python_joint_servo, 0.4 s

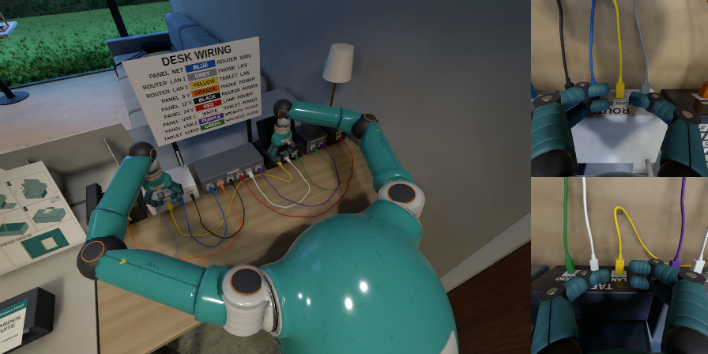R joints 114 60 -65 89 95 -99 -36, 567 -162 75, -1 0 -100, -4 100 0, 24, tips 0 -21 129, 12 20 130, -12 20 131. L joints 106 76 -61 86 94 -98 -60, 578 321 72, 0 0 -100, 9 100 0, 24, tips 0 21 129, 12 -20 130, -12 -20 131. Torso joints 335. Base. Camera -63 269 754, 60 -34 -72, -50 -87 -1
right.servo_j([1.989, 1.040, -1.141, 1.558, 1.651, -1.725, -0.634])
right.gripper.move(0.024)
right.move_thumb(0.000, -0.021, 0.129)
right.move_index(0.012, 0.020, 0.130)
right.move_middle(-0.012, 0.020, 0.131)
left.servo_j([1.843, 1.332, -1.058, 1.500, 1.644, -1.712, -1.044])
left.gripper.move(0.024)
left.move_thumb(0.000, 0.021, 0.129)
left.move_index(0.012, -0.020, 0.130)
left.move_middle(-0.012, -0.020, 0.131)
torso.move(0.335)
base.move(0.000, 0.000, 0.000)

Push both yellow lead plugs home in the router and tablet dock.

right.servo_j([1.935, 1.030, -1.163, 1.565, 1.611, -1.665, -0.637])
right.move_thumb(0.000, -0.021, 0.130)
right.move_index(0.012, 0.020, 0.131)
right.move_middle(-0.012, 0.021, 0.131)
left.servo_j([1.783, 1.314, -1.068, 1.502, 1.613, -1.650, -1.055])
left.move_index(0.012, -0.020, 0.131)
